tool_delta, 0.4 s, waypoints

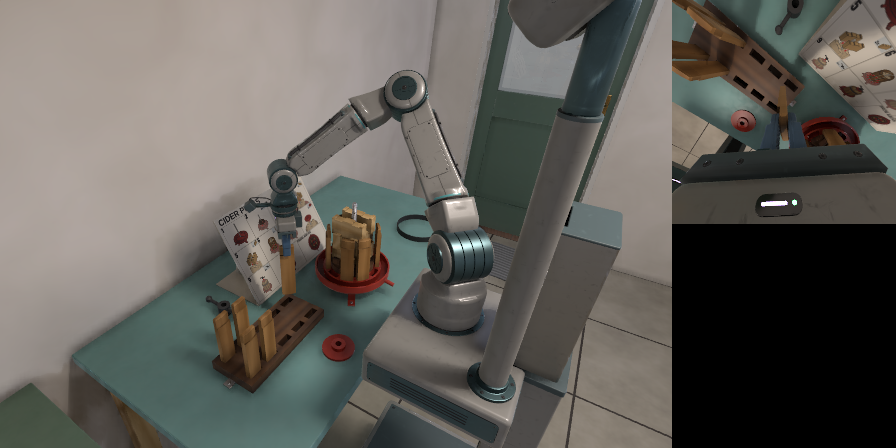R -129 651 913, -1 100 0, -22 0 98, 11. Base. Camera 894, 1 53 85, 100 -1 0

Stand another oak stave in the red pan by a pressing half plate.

R420548490500499566489 B500500500
